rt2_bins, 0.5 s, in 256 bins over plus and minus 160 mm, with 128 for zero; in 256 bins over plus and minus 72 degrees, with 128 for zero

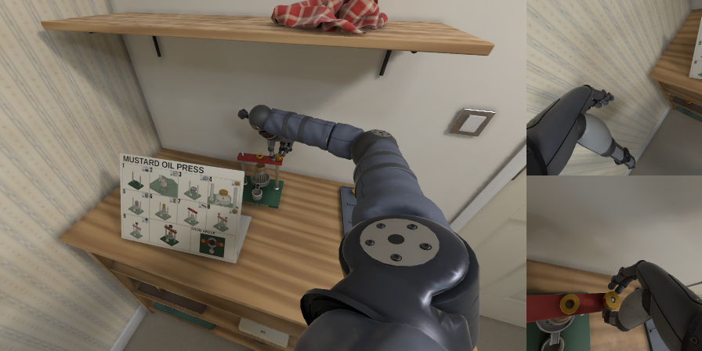R 522 -588 190, 0 -1 -100, 0 -100 1, 34, tips 14 22 124, 24 71 125, 5 71 125, -10 43 56, -22 42 51. L 557 253 428, 0 0 -100, -100 0 0, 96, tips 15 12 123, 21 -106 124, 4 -106 125, -13 -107 122, -28 -104 102. Base. Head -47 41. Camera 108 -62 669, 51 -55 -66, -73 -68 0

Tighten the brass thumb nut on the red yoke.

0 128 129 128 129 128 224 156 129 127 128 128 128 128 129 128 128 128 126 133 129 126 133 128 128 128 128 128 128 0 128 128 128 128 128 128 128 128 128 128 128 128 128 128 128 128 128 128 128 128
